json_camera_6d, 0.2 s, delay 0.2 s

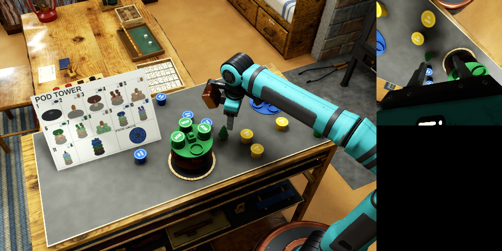R 157 -22 1206, 2 67 75, -31 71 -63, 65. Camera 1097, -2 -66 -75
{"arm": {"position": [0.157, -0.022, 1.206], "rotation": [0.951, 0.216, -0.223, -0.309, 0.714, -0.628], "gripper": 0.065}}

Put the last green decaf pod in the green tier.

{"arm": {"position": [0.292, -0.025, 1.247], "rotation": [0.915, 0.282, -0.289, -0.402, 0.689, -0.603], "gripper": 0.065}}
